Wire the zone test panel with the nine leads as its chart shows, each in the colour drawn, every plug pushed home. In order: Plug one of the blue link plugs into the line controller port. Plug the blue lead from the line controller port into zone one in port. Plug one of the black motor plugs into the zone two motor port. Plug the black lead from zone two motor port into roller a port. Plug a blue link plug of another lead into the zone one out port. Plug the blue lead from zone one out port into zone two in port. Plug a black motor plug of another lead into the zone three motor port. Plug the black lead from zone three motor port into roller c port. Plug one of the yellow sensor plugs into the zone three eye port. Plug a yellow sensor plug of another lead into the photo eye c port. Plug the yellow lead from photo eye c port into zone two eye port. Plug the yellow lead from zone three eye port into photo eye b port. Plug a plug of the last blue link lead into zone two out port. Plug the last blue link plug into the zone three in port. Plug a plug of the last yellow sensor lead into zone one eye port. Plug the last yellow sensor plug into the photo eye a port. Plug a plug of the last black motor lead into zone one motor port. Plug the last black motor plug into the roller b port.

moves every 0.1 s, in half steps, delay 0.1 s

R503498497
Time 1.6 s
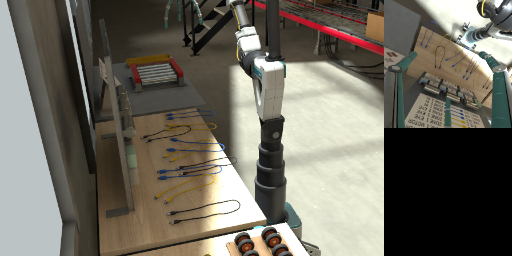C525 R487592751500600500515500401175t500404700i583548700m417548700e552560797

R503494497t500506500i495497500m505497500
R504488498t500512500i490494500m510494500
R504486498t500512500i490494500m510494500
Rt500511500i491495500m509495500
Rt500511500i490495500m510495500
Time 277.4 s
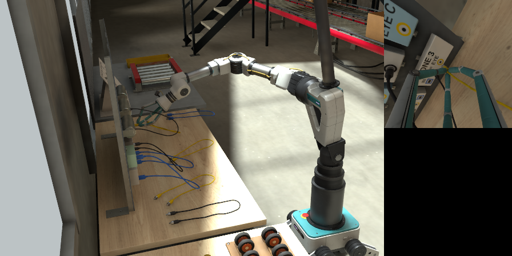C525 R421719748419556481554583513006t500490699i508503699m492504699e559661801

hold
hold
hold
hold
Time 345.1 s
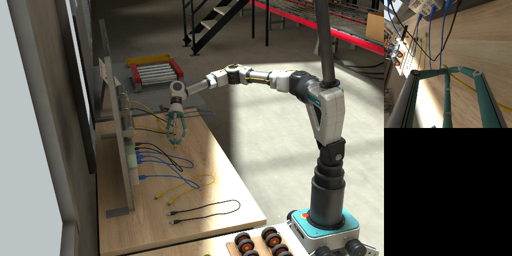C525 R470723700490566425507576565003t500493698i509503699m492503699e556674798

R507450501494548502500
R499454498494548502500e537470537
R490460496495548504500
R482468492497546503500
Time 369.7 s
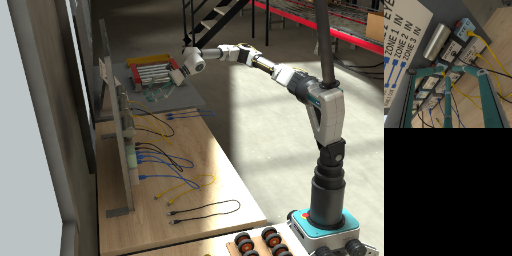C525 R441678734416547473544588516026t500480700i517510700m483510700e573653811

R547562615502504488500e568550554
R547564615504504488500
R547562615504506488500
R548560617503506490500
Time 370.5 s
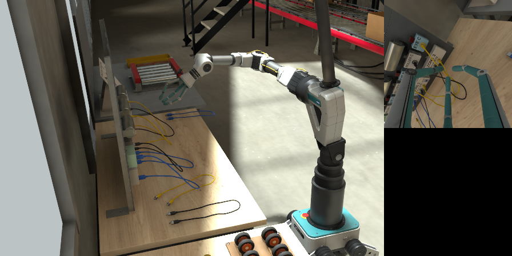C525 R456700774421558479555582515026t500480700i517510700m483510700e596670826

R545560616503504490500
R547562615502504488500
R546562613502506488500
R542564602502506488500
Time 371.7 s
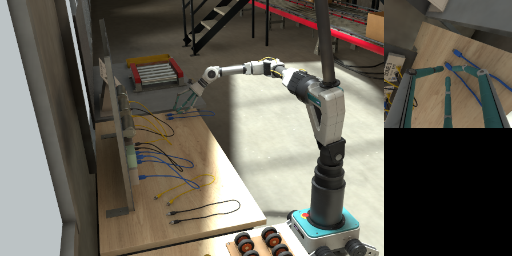C525 R469730810427567484565575515026t500480700i517510700m483510700e611680830

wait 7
R503494497
hold
hold
R485504491500502500500
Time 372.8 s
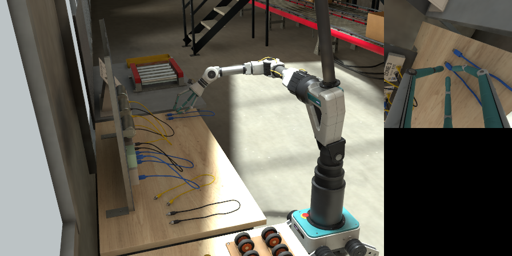C525 R469729809427567484565575515026t500480700i517510700m483510700e611679830

R469512487500504500500
R452522483500506500500
R450528484
R461528488502504499500
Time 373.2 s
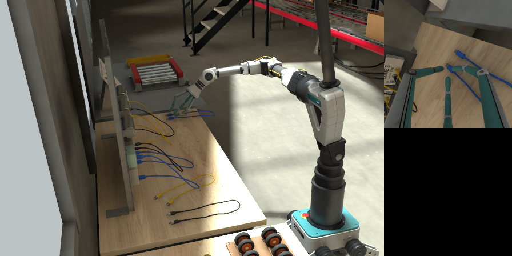C525 R462733807427567485566574513026t500480700i517510700m483510700e604676829

R475528491
R488528492
R496526495t500504500i497498500m504498500
R500518496t500507500i495497500m505497500
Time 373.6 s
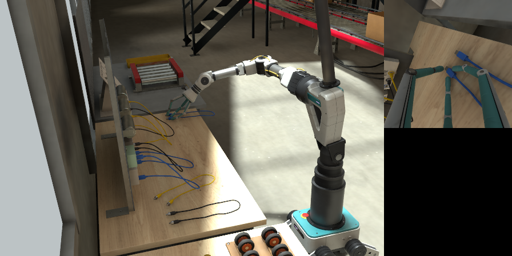C525 R458738807427567487566574513024t500482700i516509700m484509700e599675827

R503510497i495497500m505497500
Rt500507499i495499500m505499500
R506504498t500506500i499502500m501502500
Rt500506500
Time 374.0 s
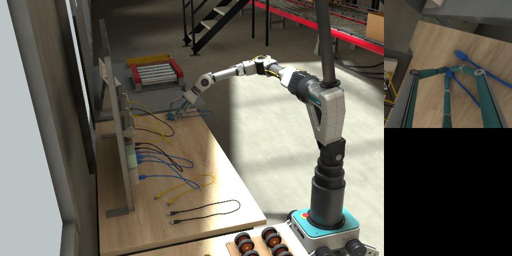C525 R458739807427567487565575513012t500490700i513505700m487504700e599675827

Rt500503498i493499498m508499498
R506504498t500507496i487495496m513495496
Rt500510495i482492494m518493494
Ri483494494m516494494
Rm516495494
Rm517495494
hold
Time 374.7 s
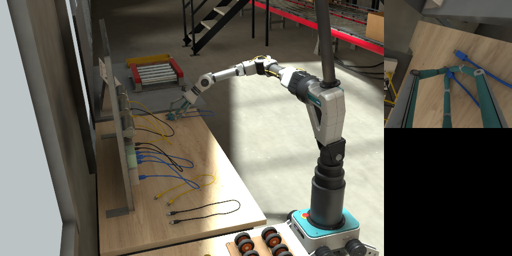C525 R458739807427567487565575513009t500491698i512503699m488503699e599675827

R508492494
R513476488
R525464470500496500500
R542462444499490503500
R559472422499484503500t500506498i483495494
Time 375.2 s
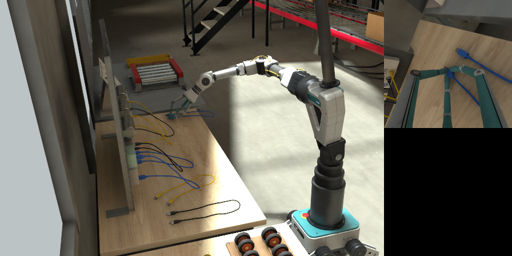C525 R461736803427567485565575514008t500493698i512504699m488504699e602676828

R569480409499482503500
R571486404499480503500
R568486401497480503500
R562488397499482503500
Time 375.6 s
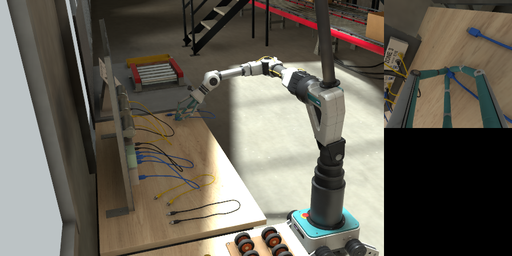C525 R472733788428565477562576520008t500493698i512504699m488504699e610678830

R556490393499488503500
R546490386500492500500
R539490385500494500500t500505499i482496494m517495494
R532490383
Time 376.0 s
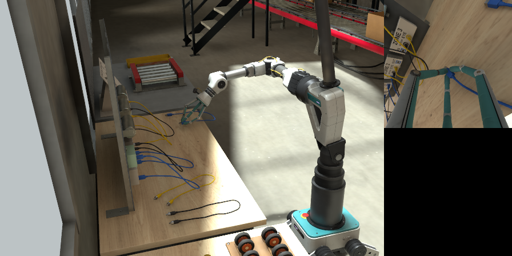C525 R480732770428564473560577523008t500493698i512504699m488504699e611678830

R530492382500496500500
R528490383i482495493m518496493
R528490383497496499500
R525490382
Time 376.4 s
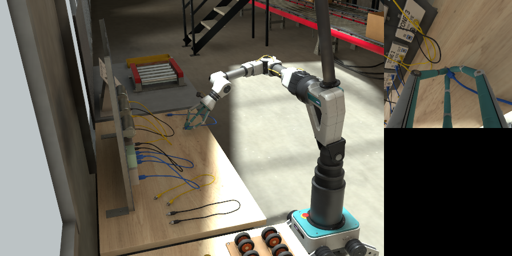C525 R484731751429564472560577524008t500494698i512505700m488505699e604675828

R518488380
R507486380500500500500e408460466
R493480382502506499500i482496493e390446452
R479474385502512499500t500504499i481496493
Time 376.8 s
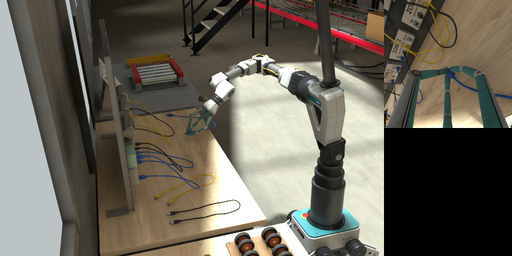C525 R486729731429564471560577524008t500494698i512505700m488505699e589669823

R465472389502516499500
R452468394500518500500
R443466398501520502500
R434468408501518502500m519495493e397454402
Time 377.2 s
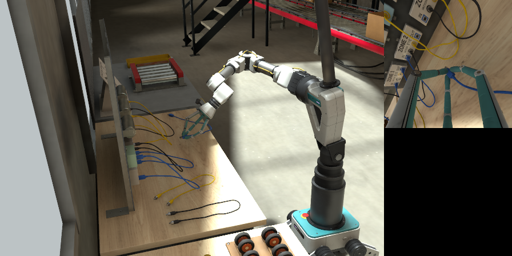C525 R478725714427565478562576519008t500494698i512505700m488505699e568660809

R422470420501514502500e413466408
R408472438t500503499e433472421
R396476458e447488433
R388478475498502501500e458496444
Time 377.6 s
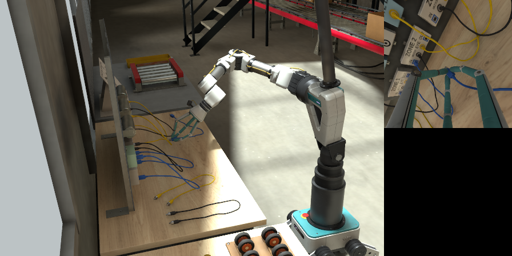C525 R464721703426565483563576515008t500494698i512505700m488505699e555654794

R388480490m519496493e466500453
R389484502498500505500
R390488517499500509500
R399492522498500512500i480496492
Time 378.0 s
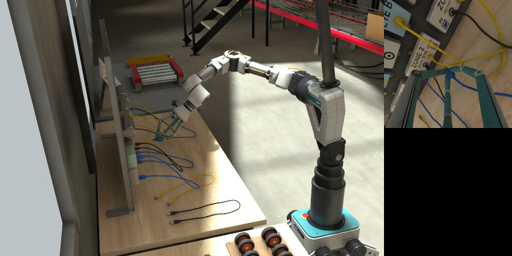C525 R444718702425564483562577514008t500494698i512505700m488505699e550654786

R411496519t500508497i484492494m516492494
R423500508
R431504496e475514460
R447502491
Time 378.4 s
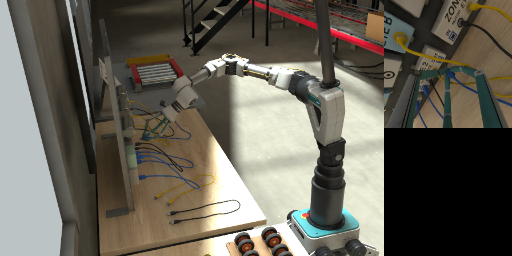C525 R430719704423561483560579513008t500494698i512505700m488505699e546657782

hold
R490498496499500503500
hold
hold
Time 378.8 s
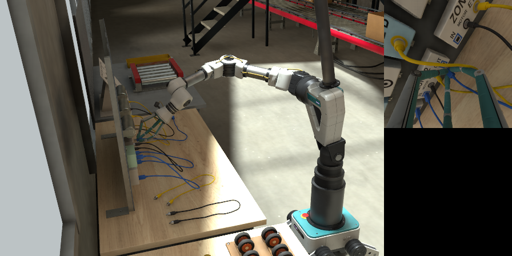C525 R426719704422560482559580513008t500494698i512505700m488505699e544657779

hold
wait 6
R503498501
hold
hold
